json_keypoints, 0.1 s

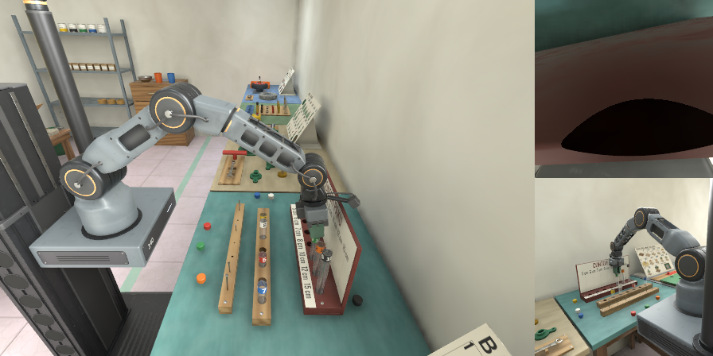R 654 -63 916, 17 -2 -98, -1 -100 2, 16. Base. Camera 496 -596 1388, 3 87 -50, 100 -2 2
{"arm": {"points": [633.0, -60.9, 1034.6, 654.1, -45.6, 916.1, 653.6, -81.2, 916.8]}, "base": [0.0, 0.0, 0.000]}

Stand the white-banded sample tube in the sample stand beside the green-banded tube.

{"arm": {"points": [629.9, -59.5, 1037.0, 651.0, -35.2, 918.4, 650.3, -88.7, 919.4]}}
